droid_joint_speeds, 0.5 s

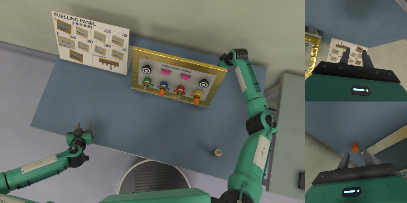R joints 57 36 -58 44 73 -68 -40, 760 -432 60, 19 16 -97, -66 76 0, 44. L joints 58 75 -104 136 -6 -61 96, 460 321 162, 77 0 -64, 0 100 1, 38. Torso joints 808. Base. Camera 239 -5 1324, 26 -2 -97, -8 -100 0

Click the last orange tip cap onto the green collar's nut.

[0.02, -0.18, 0.02, -0.35, 0.00, 0.10, -0.19, 0.60, 0.00, 0.00, 0.00, 0.00, 0.00, 0.00, 0.00, 0.66, 0.000, 0.000, 0.000, 0.000]
